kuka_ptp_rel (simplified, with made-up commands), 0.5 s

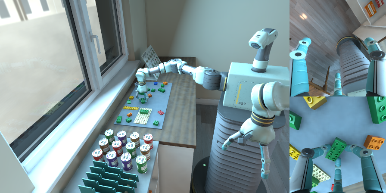R joints 95 133 -106 69 -116 92 -38, -86 -762 30, 0 0 -100, -61 79 0, 40, tips 0 -29 148, 23 15 147, -24 15 147. L joints 118 6 -99 72 -100 114 -63, 511 -15 319, 0 0 -100, 0 -100 0, 142, tips 0 82 147, 71 -41 147, -71 -41 147. Torso joints 316. Base. Camera 1050 -119 841, -75 -42 -51, -45 89 -7

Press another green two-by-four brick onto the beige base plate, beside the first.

R: GRIP(7.9)
R: SET_thumb({thumb_x 0.0, thumb_y 24.6, thumb_z -11.8})
R: SET_index({index_x -26.1, index_y -14.5, index_z -14.9})
R: SET_middle({middle_x 26.5, middle_y -14.7, middle_z -14.8})
